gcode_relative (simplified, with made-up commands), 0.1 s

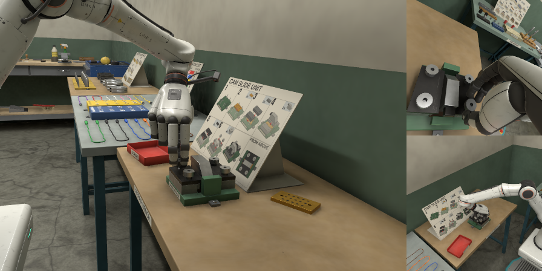R 550 201 88, 2 1 -100, -34 -94 -1, 28, tips 22 41 176, 33 91 177, 8 90 177, -14 58 82, -31 58 74. Base. Camera 316 -655 389, 32 91 -26, 95 -31 4

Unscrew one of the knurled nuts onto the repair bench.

G91 G1 X0.4 Y0.5 Z-0.3 A0.2 B0.0 C-10.2 S29.8
M100 (ring) 0.0 -0.5 3.0
M100 (little) 0.4 -0.7 2.3
